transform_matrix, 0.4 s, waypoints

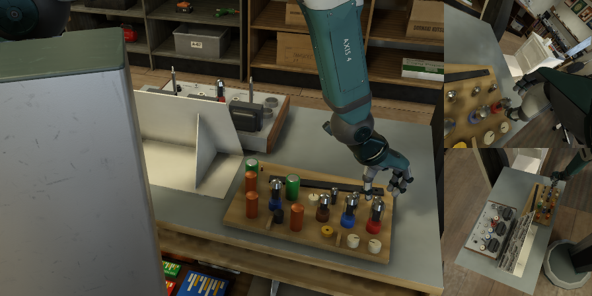R 128 -593 135, 0 0 -100, 9 -100 0, 43, tips 15 18 124, 24 76 126, 6 76 126. Base. Camera -492 -138 767, 80 -14 -59, -20 -98 -3
matrix: 0.996 0.090 -0.001 0.128 0.090 -0.996 0.000 -0.593 -0.001 0.000 -1.000 0.135; gripper: 0.043; thumb: 0.015 0.018 0.124; index: 0.024 0.076 0.126; middle: 0.006 0.076 0.126
base: 0.000 0.000 0.000

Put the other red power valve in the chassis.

matrix: 0.996 0.091 0.000 0.128 0.091 -0.996 0.000 -0.593 0.000 0.000 -1.000 0.086; thumb: 0.015 0.017 0.124; middle: 0.006 0.076 0.125
